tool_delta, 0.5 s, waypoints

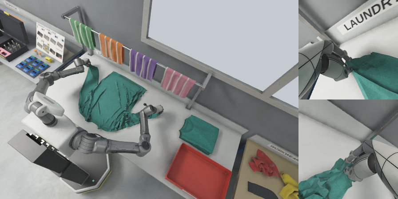R 237 1407 750, 11 99 7, 84 -13 53, 0, tips 19 50 132, 27 62 136, 5 59 135, -11 55 132. L -546 1424 1303, 2 99 14, -15 14 -98, 0, tips 20 -55 129, 29 -66 136, 6 -51 131, -11 -55 131. Base. Camera 1461, 9 84 53, 99 -11 0

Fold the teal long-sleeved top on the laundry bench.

R437534510496497520500t504532481i494475488m500488494r500500500 L415506499504496479500t503473483i492528488m500503499r500500500 B500500500
